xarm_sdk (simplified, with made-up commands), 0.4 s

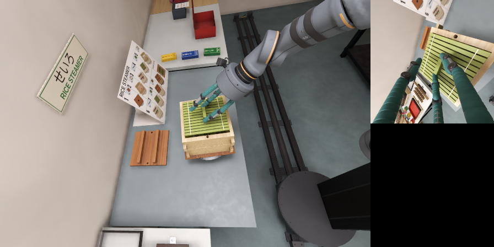R 661 -231 289, 66 7 -75, -28 -90 -33, 58. Base. Camera 625 132 813, 15 -51 -85, -99 -3 -16
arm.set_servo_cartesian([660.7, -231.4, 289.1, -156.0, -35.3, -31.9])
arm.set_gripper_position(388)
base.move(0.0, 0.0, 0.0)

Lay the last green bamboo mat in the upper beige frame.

arm.set_servo_cartesian([661.8, -231.2, 276.1, -155.9, -35.2, -31.7])
arm.set_gripper_position(323)
